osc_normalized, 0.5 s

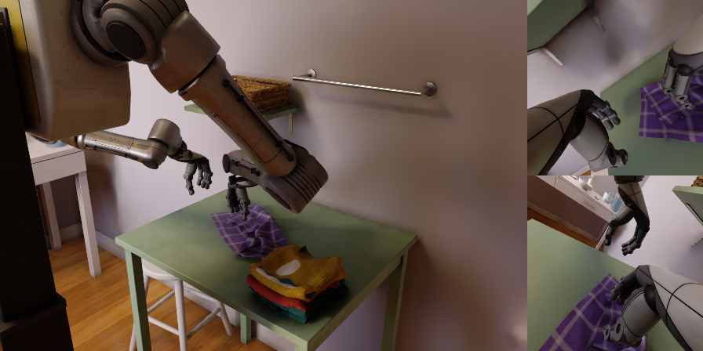R 536 -1 68, 1 3 -100, 36 93 3, 44, tips 14 21 134, 25 81 135, 6 81 135, -11 81 132. L 534 171 104, 3 0 -100, -100 -9 -3, 44, tips 14 -21 134, 24 -81 136, 6 -81 135, -11 -81 131. Base. Camera -352 -831 662, 72 59 -36, 64 -77 0

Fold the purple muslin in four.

[0.190, 0.242, -0.133, -0.002, 0.006, 0.264, 0.15, 0.000, 0.000, 0.000, 0.000, 0.000, 0.000, 0.000, 0.000, 0.000, 0.000, 0.000, 0.000, 0.000, 0.000, 0.000, 0.000, 0.000, 0.000, 0.16, 0.000, 0.000, 0.000, 0.000, 0.000, 0.000, 0.000, 0.000, 0.000, 0.000, 0.000, 0.000, 0.000, 0.000, 0.000]
